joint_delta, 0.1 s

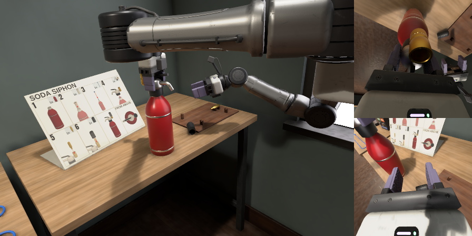R joints 14 9 -17 105 44 -45 -29, 576 -70 198, 72 65 -24, 67 -74 1, 54. L joints 89 25 -94 80 90 -86 -113, 604 118 269, 0 0 -100, 20 -98 0, 52. Torso joints 379. Base. Camera -56 693 518, 64 -65 -40, -73 -67 -8

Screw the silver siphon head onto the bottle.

R498500500498502503497500 L493500505500492499246490 T502 B500500500
